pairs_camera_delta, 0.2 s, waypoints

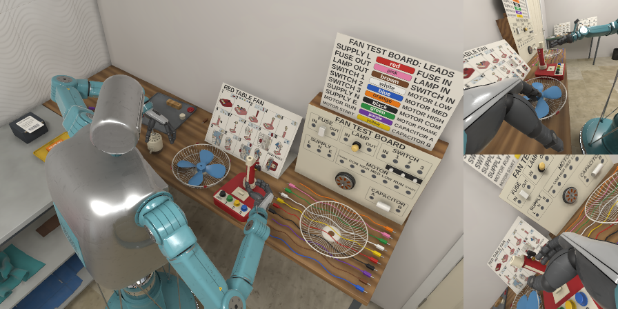R 82 111 1430, -48 -63 61, 83 -9 55, 37, tips 14 21 124, 21 73 125, 4 72 126. L -313 -62 1636, -4 96 26, -100 -5 1, 94, tips 15 8 124, 21 -101 126, 4 -101 125. Base. Camera 1281, 2 -70 -71

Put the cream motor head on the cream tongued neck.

R: position x=+0 y=+0 z=+0 rotation rx=-0.3 ry=-0.2 rz=+0.7 grip=+1 thumb thumb_x=+0 thumb_y=+0 thumb_z=+1 index index_x=+0 index_y=+0 index_z=+0 middle middle_x=+0 middle_y=+0 middle_z=+0 | L: position x=+0 y=+0 z=+0 rotation rx=+0.1 ry=+0.0 rz=+0.0 thumb thumb_x=+0 thumb_y=+0 thumb_z=+1 index index_x=+0 index_y=+0 index_z=+0 middle middle_x=+0 middle_y=+0 middle_z=+0 | base forward=-2 left=+53 turn_left=-5.7
